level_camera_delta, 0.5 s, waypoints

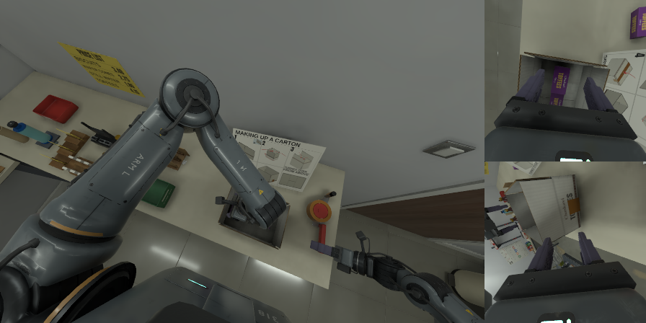R 289 704 -81, -71 65 26, 61 76 -23, 50. L -31 678 73, -31 94 12, 35 -1 94, 77. Base. Camera 900, 0 93 36, 100 0 0

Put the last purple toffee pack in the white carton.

R500501500 L390500575498487496500 B500500500
